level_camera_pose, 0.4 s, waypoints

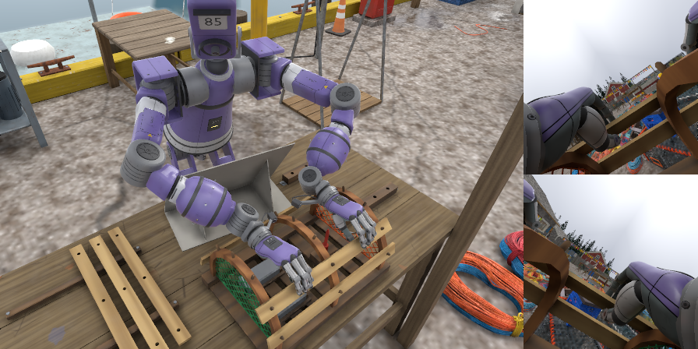R 117 786 531, 48 70 -54, 44 -72 -54, 23, tips 15 28 125, 21 65 125, 4 66 125, -13 66 122. L 280 786 663, 43 71 -56, -44 71 56, 23, tips 15 -28 124, 21 -65 126, 4 -65 125, -13 -65 122. Base. Camera 962, 1 64 77, 100 -2 0
R529696383548570446544428446023t500500500i500500500m500500500r500500500 L570696416543571444456571556023t500500500i500500500m500500500r500500500 B500500500

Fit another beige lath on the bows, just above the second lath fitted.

R527693385548570446544428446025t500498500i500503500m500502500r500502500 Li500499499
